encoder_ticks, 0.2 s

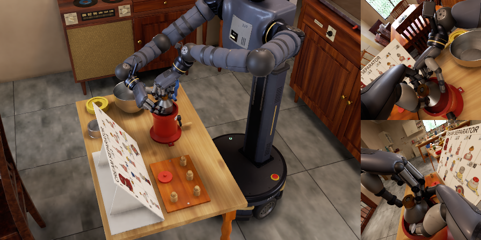R joints 52 19 -45 65 108 -75 -4, 538 15 163, -66 56 -50, 64 76 0, 60, tips 16 8 124, 24 84 125, 8 82 125, -10 43 56, -22 42 51. L joints 107 27 -109 111 63 -60 77, 529 22 210, -1 -1 -100, -95 30 0, 31, tips 16 -23 125, 24 -70 126, 6 -70 125, -10 -40 66, -21 -39 59. Torso joints 706. Base. Camera 1229 1145 1228, -43 -62 -66, -82 57 0
2637,2259,1532,2790,3277,1196,2003,60,16,8,124,24,84,125,8,82,125,-10,43,56,-22,42,51,3260,2357,803,3306,2763,1362,2922,31,16,-23,125,24,-70,126,6,-70,125,-10,-40,66,-21,-39,59,706,0,0,2048

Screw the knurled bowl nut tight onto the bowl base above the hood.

2635,2257,1531,2788,3276,1197,2000,45,15,45,117,22,64,122,6,66,122,-10,43,56,-22,42,51,3263,2274,808,3279,2771,1178,3191,31,15,-23,125,24,-70,126,6,-70,125,-10,-40,66,-22,-39,59,706,0,0,2048
